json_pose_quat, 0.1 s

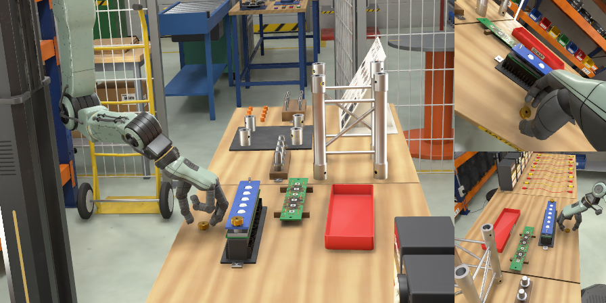R 381 -196 33, 0 0 -100, 100 -6 0, 40, tips 19 26 148, 31 86 150, 8 85 150, -13 48 80. Camera 617 -1909 736, -9 95 -30, 100 8 -6
{"arm": {"position": [0.381, -0.196, 0.033], "rotation": [0.000, -0.727, -0.687, 0.002], "gripper": 0.040, "thumb": [0.019, 0.026, 0.148], "index": [0.031, 0.086, 0.150], "middle": [0.008, 0.085, 0.150], "ring": [-0.013, 0.048, 0.080]}}

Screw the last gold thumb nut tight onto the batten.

{"arm": {"position": [0.383, -0.196, 0.020], "gripper": 0.024, "thumb": [0.019, 0.036, 0.148], "index": [0.031, 0.077, 0.150], "middle": [0.008, 0.075, 0.150], "ring": [-0.013, 0.049, 0.079]}}
